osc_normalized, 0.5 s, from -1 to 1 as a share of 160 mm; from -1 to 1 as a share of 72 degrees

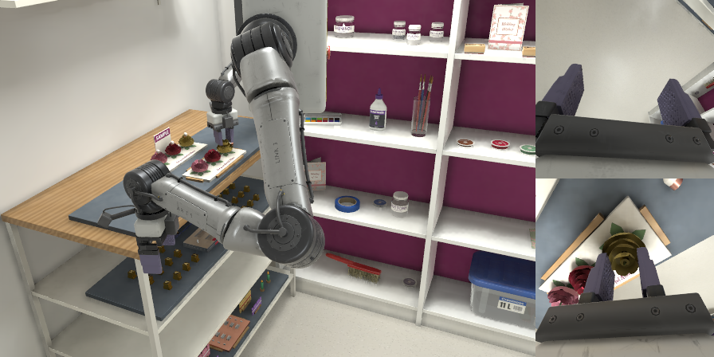R 256 -374 75, 0 0 -100, -78 -63 0, 31. L 267 363 112, 0 0 -100, 0 -100 0, 94. Base. Camera -79 1251 742, 10 -89 -45, -99 -10 -4

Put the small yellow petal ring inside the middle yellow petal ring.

[0.001, 0.001, -0.017, 0.000, 0.000, 0.000, 0.20, 0.000, 0.000, 0.000, 0.000, 0.000, 0.000, -1.00, 0.000, 0.000, 0.000]
